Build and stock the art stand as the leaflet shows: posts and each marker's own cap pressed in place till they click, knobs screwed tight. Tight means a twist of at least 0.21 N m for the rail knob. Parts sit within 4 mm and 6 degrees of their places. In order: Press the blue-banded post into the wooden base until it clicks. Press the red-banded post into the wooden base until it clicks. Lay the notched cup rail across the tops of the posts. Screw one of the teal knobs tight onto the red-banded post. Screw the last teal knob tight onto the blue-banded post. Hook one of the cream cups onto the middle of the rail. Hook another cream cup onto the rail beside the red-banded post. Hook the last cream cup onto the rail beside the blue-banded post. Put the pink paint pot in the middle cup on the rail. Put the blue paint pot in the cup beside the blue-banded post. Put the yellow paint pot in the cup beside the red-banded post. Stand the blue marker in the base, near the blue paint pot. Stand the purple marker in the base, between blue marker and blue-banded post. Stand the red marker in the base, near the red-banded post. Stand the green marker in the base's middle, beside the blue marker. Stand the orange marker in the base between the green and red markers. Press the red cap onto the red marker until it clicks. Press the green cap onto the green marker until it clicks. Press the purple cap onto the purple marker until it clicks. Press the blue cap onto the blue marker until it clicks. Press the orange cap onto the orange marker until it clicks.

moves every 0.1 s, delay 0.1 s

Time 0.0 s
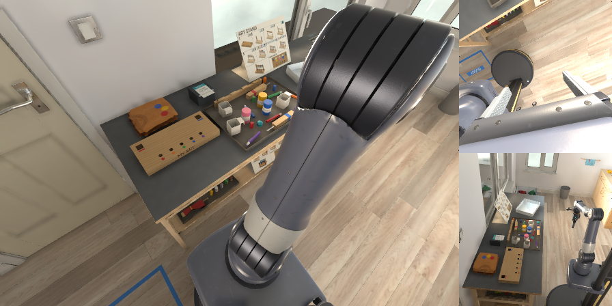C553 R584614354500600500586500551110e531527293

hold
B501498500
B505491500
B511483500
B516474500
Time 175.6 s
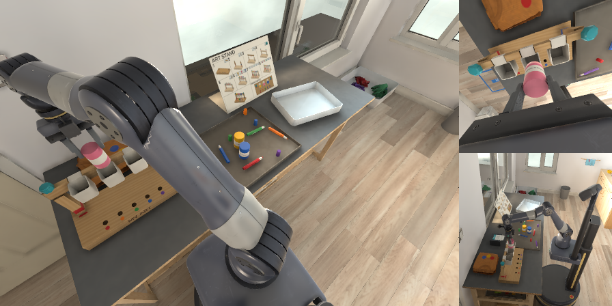C553 R398620339509599489578499562048e466545305

R499515499
R502508500
hold
hold
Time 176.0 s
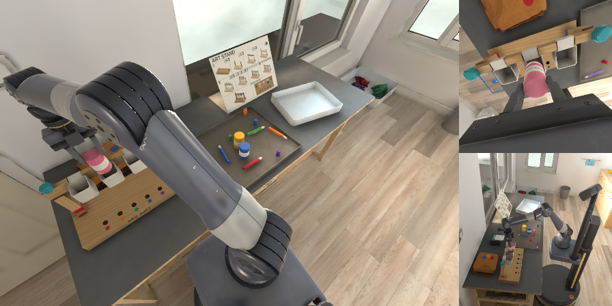C553 R397626339509599489578500562048e464547306

hold
hold
hold
hold
R502498500
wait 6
R502500500
R502502500
R501506500
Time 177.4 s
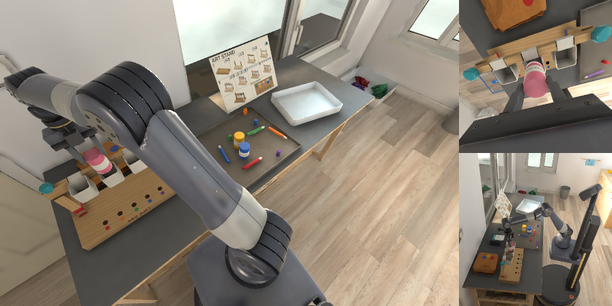C553 R397626339509599489578500562048e464547306

R501509500
R502513500
R502516500
R501517500
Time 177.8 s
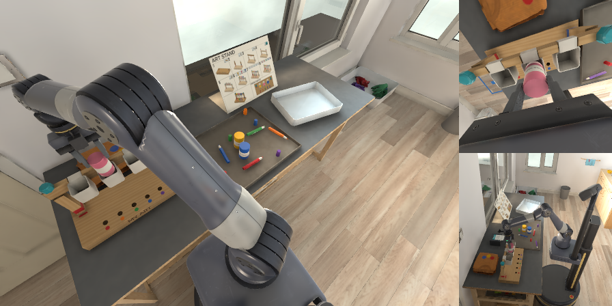C553 R397631339509599489578500562048e463548306

R501518500
R502517500
R502515500
R502510499
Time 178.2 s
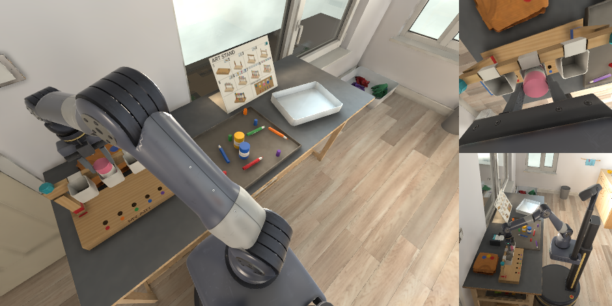C553 R397639339509599489578500562048e462550307

R501507499
R501504500
R501503500
hold
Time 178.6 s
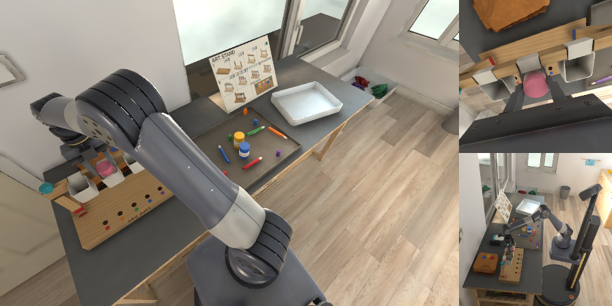C553 R397643339509599489578500562048e461551308

hold
R502500500500500500510
hold
hold
hold
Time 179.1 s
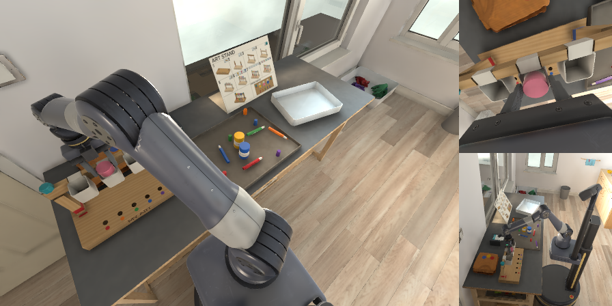C553 R397643339509599489578500562058e460551308

R501497499
R501489499
R503480500
R509477503
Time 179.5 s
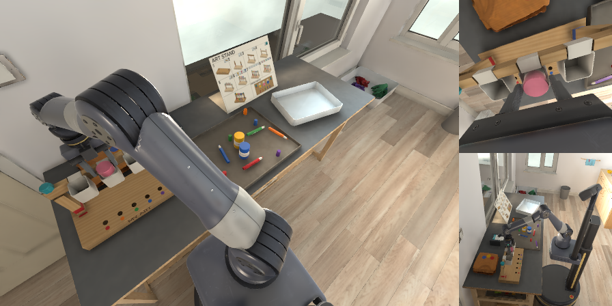C553 R397641339509599489578500562058e461551307

R517478507500500500505
R531485513500500500500
R545492520501500500500
R555499524
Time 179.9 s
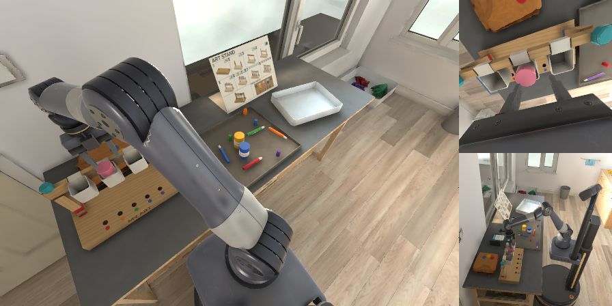C553 R404633342509599489578500562058e467545307

R559503525501499500500
R560507525
R561510526501499499500
R561512526501498499500
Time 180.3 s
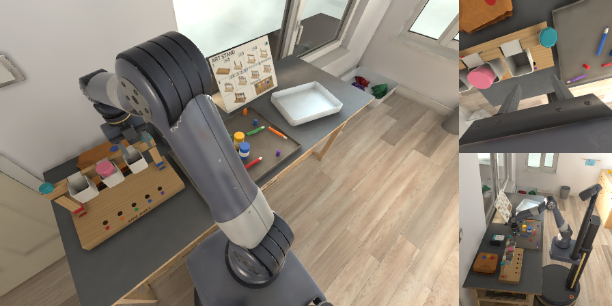C553 R428634353508599491578499563063e481538308

R561513526500498499500
R559514525500498499500
R559515525500498499500
R560517525500498499500
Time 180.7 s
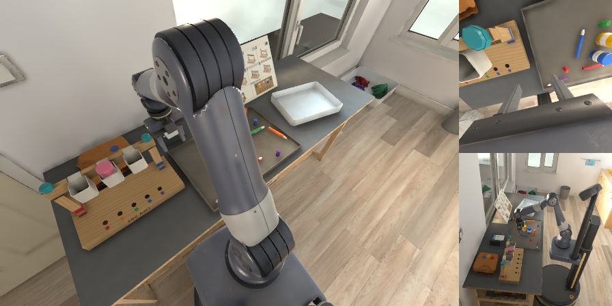C553 R454640364509599491576499565063e491535312

R559518525500498499500
R558519525500498498500
R558520525499497498500
R557523524499497499500
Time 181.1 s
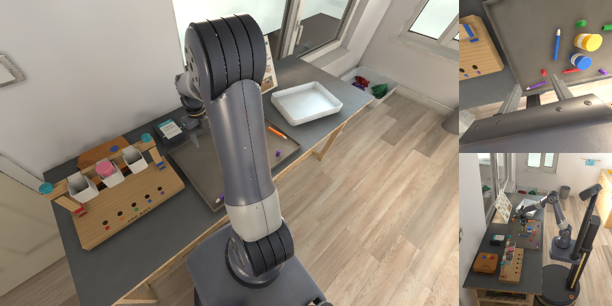C553 R479648375511599490574498567063e499537319

R556524524499497500500
R553525523499498499500
R548526521499499499500
R540527517
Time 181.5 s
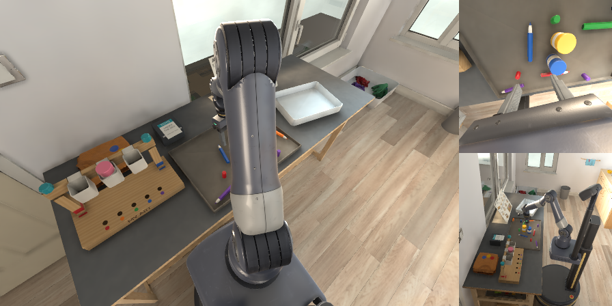C554 R503658384512599488571500570063e507542330

R530525513
R517520508
R509515504
R503508501
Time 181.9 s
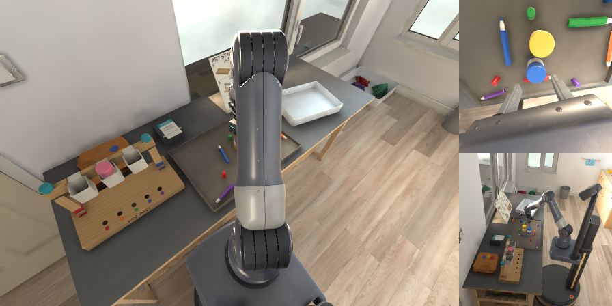C554 R517669390512599488571500570063e513549339

R501502500
hold
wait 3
R499500499
hold
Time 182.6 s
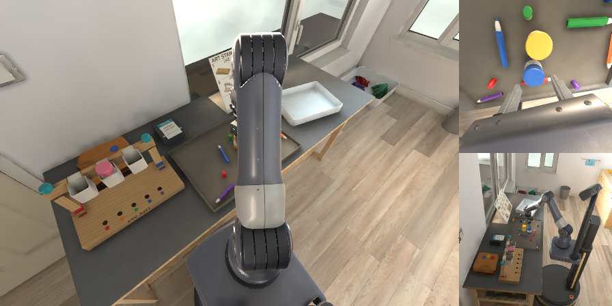C554 R518671391512599488571500570063e513550340

hold
hold
R500509498
R499518498
R499521498
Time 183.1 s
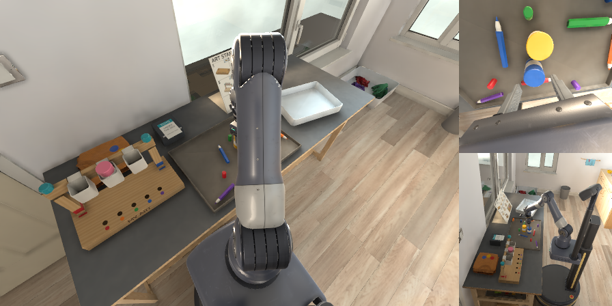C554 R517673390512599488571500570063e513551341

R500517499
R501510499
R501503500500499500500
hold
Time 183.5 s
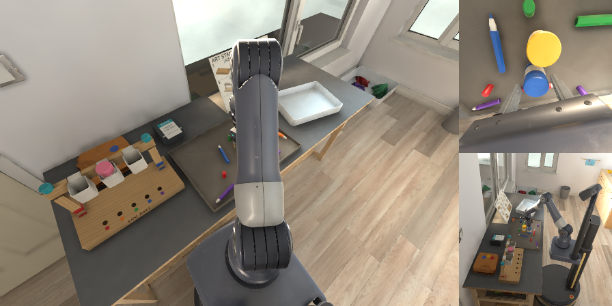C554 R517680390512598488571500570063e513555345

R500499499500500500481
hold
hold
hold
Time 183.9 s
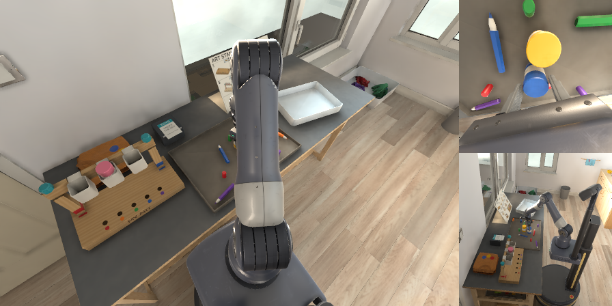C554 R517680390512598488571500571051e513555345

hold
hold
R500500500500500500494
hold
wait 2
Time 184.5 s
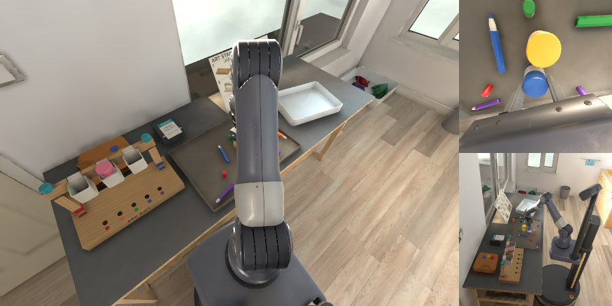C554 R517680390512598488571500571048e513555345

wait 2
R500490499
R498479498
R490469496
R480463492
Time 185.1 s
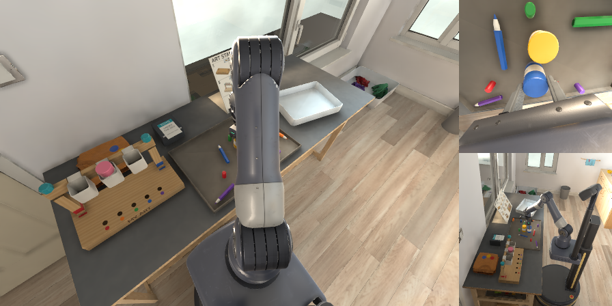C554 R516674389512598488571500571048e513553343

R467460487500501500500
R458461483500502500500
R452462481500503501500
R450464481500503501500
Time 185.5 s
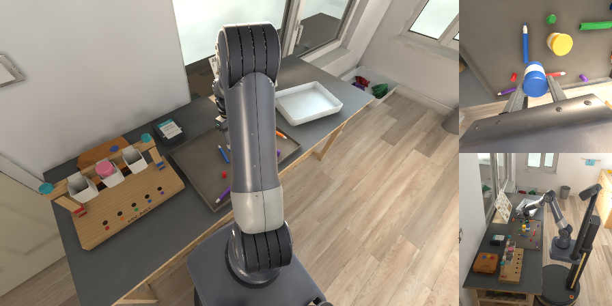C554 R501658384512599488572499569048e507543331

R449466481500503501500
R447468480500503501500
R447469480500503501500
R446470479501503501500
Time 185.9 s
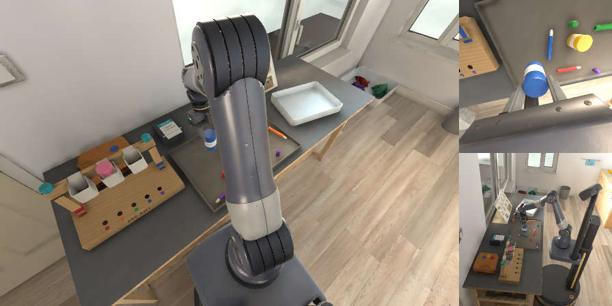C554 R479643376511599488575499566048e500537320

R444471479
R444473479500502501500
R444474479500502501500
R444475479500502501500
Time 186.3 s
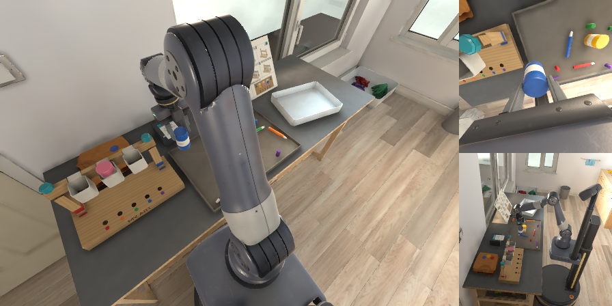C553 R454631367510599489577499564048e493535312

R443477479
R444481479500501501500
R448485480
R454490482
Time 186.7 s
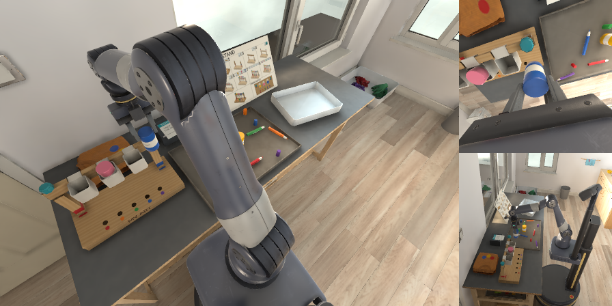C553 R430622358510599489578499562048e484537309

R463499486
R473506489
R486510494
R496511497
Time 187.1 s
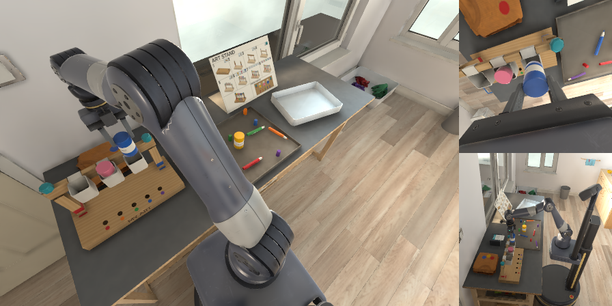C553 R415623353509599489578499562048e475541309

R500507499
hold
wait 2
R502499500
hold
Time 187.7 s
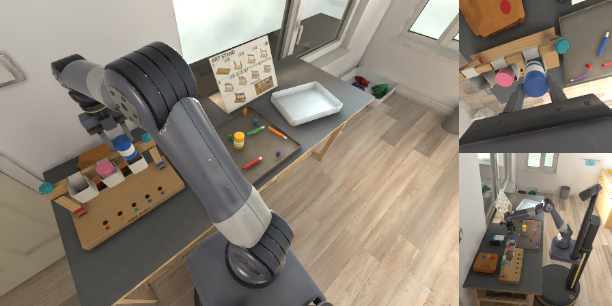C553 R414626352509599489578500562048e474542310

R503499500
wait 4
R502499500
hold
hold
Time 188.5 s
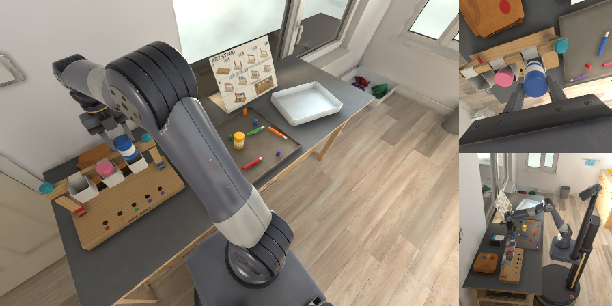C553 R414626353509599489578500562048e474542310

R501498500
hold
hold
R501500500
R501502500
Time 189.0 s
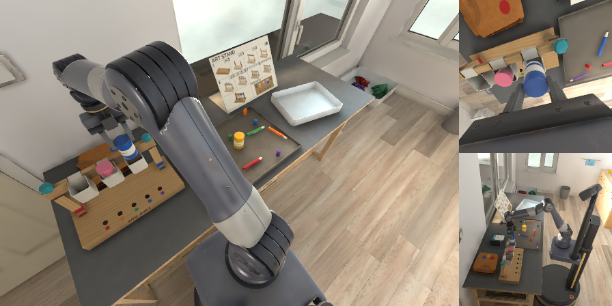C553 R414626353509599489578500562048e474542310

R501505500
R501509500
R501513500
R501516500
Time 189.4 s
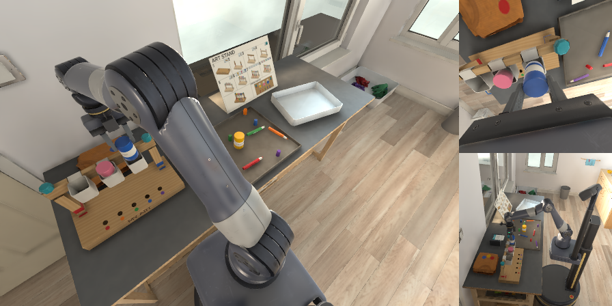C553 R414628353509599489578500562048e473543310

R502518500
R502519500
R501517499
R501514499
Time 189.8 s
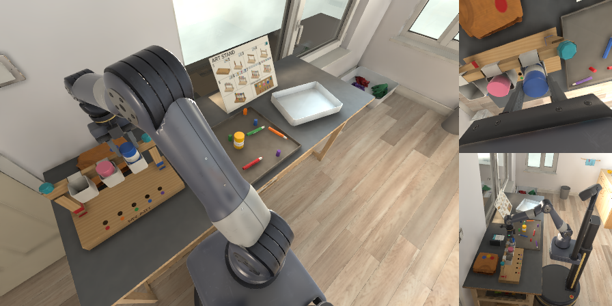C553 R414636353509599489578500562048e471545312

R501511500
R502508500
R502504500
R501502499
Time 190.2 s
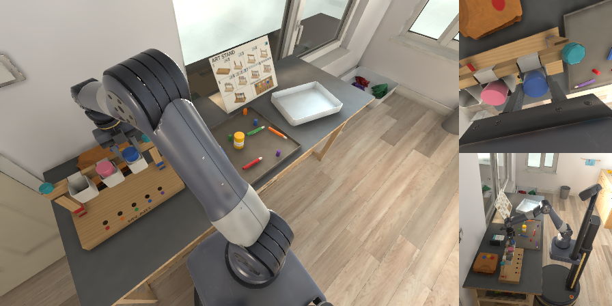C553 R414642353509599489578500562048e470546313

hold
hold
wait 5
R501499500500500500510
hold
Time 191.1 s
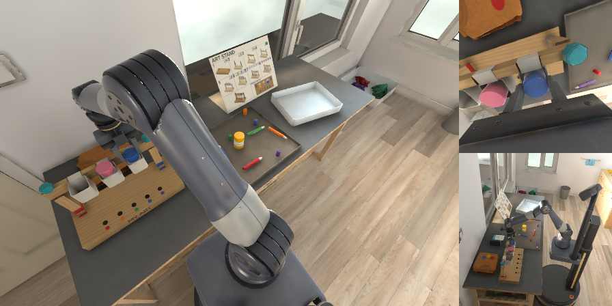C553 R414643353509599489578500562048e470547313

hold
hold
R501494499
R502485499
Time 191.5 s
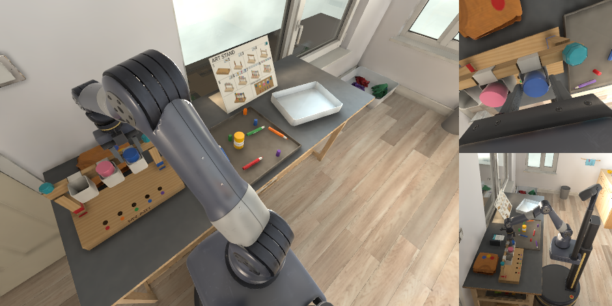C553 R414643353509599489578500562058e470547313

R505478501
R510476505
R520481511500500500504
R534489518501500500500
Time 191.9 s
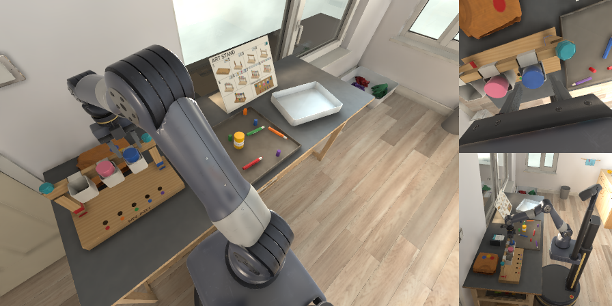C553 R416635354509599489578500562058e473544312

R546497525
R552503529501499500500
R556508531501498500500
R556511530500498500500
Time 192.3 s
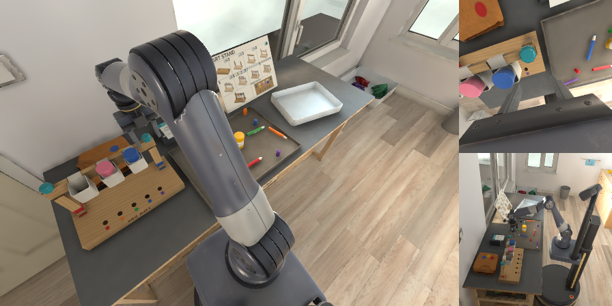C553 R434633364509599490578499563062e482540313

R555513530500498499500
R555515530500498499500
R555518530500498499500
R555519530500498499500
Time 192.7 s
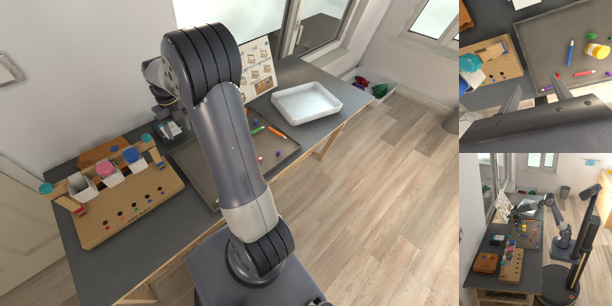C553 R457639377510599490576499565062e491539319

R554520529500497499500
R554521529500497499500
R552523528500498499500
R552525528499498499500
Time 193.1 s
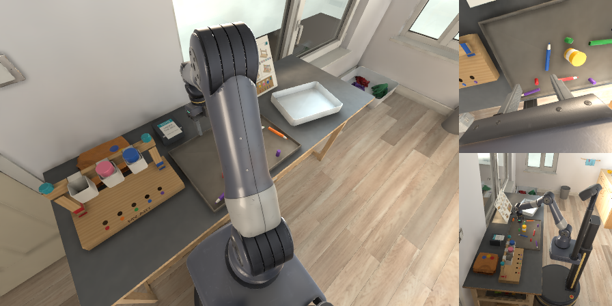C554 R481648390511599490573499568062e498543329

R550527527499497499500
R546528525
R538528521500499499500
R530527516
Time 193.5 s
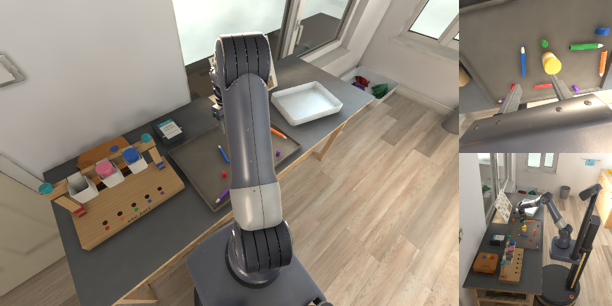C554 R502660401512599488571500570062e506551340

R520523510
R511517505500500500500
R504511502
R501504500
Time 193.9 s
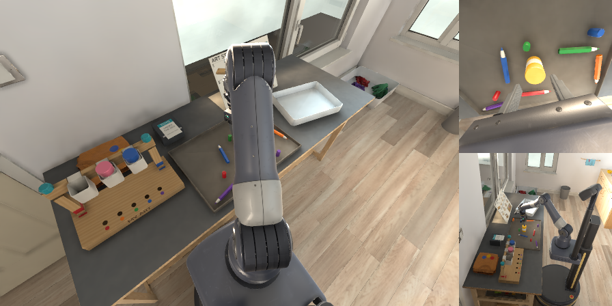C554 R512670406512598487571500571062e510558347

hold
hold
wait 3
R499500499
hold
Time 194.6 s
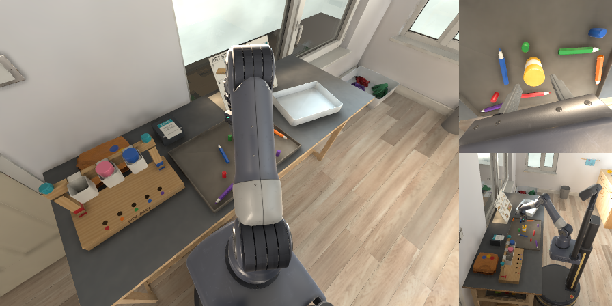C554 R512671406512598488571500571062e510559348

hold
hold
R500509498
R500518498
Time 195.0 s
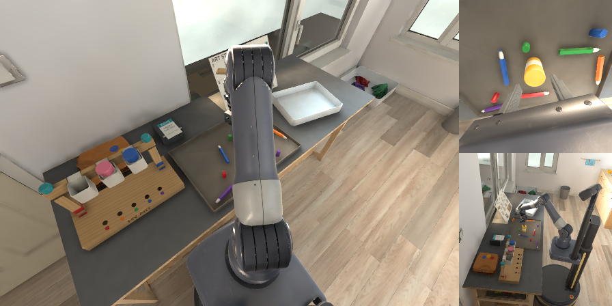C554 R512672406512598488571500571062e510559348

R500521498
R500517499
R500510499
hold
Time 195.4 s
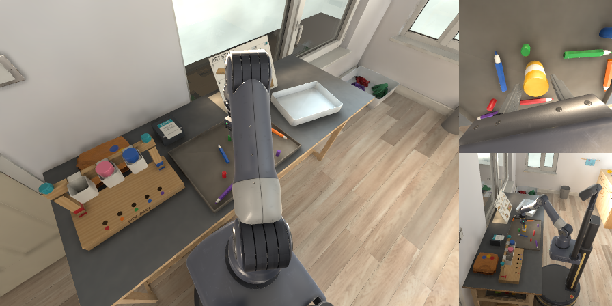C554 R511680406512598487571500570062e510563351

hold
R501499499500499500481
hold
hold
hold
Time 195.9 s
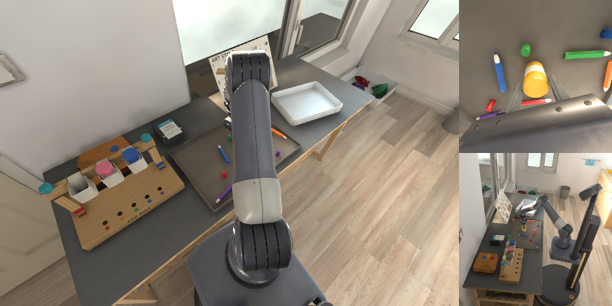C554 R512680406512598488570500571050e510564351

hold
hold
R500499499500500500494
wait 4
R500489499
R498477498
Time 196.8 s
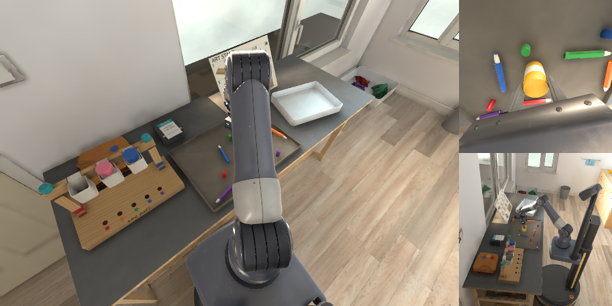C554 R512680405512598487570500571048e510564351

R491463494
R482455488
R471452480500501500500
R462454475500502500500
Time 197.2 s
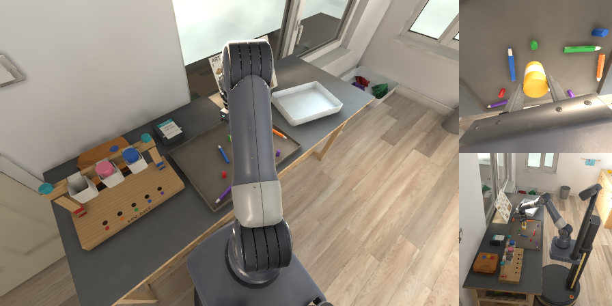C554 R506664402512598488570500571048e508555344

R456459472500502500500
R454463470500502500500
R452466469500502501500
R450467468500503501500
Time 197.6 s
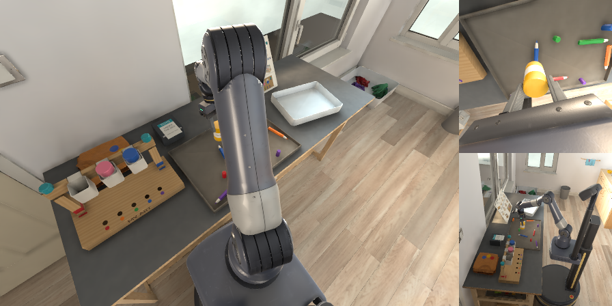C554 R487646391512599488573499569048e501544331

R450470468
R449472468500502501500
R448473467500502501500
R448475467500502501500
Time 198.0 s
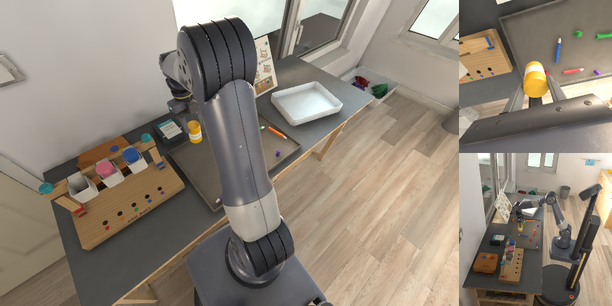C554 R464634377511599488575499566048e495538319

R448477467500502501500
R447478466500502501500
R447479466500502500500
R446480466
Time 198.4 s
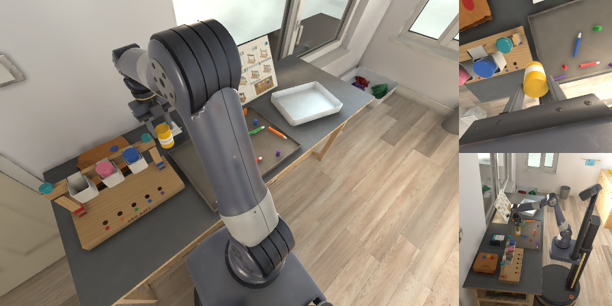C553 R441624363510599489577499564048e489536310

R446483467500501501500
R446484466
R446486466500501501500
R445488465
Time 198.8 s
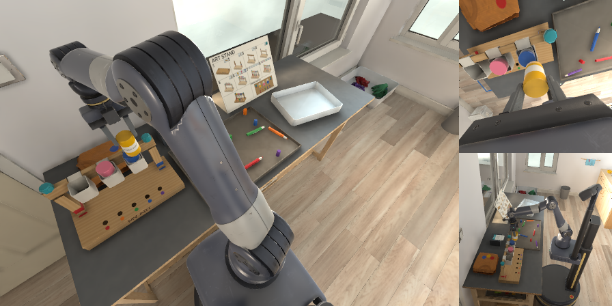C553 R418617348510599489578499563048e480538306

R444492465500501501500
R445496466
R449502468
R454509470
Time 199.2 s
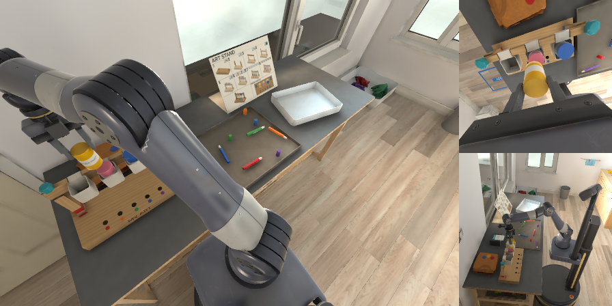C553 R393614333510599489578499562048e466545303

R466517477
R478523485
R490521493
R497516498
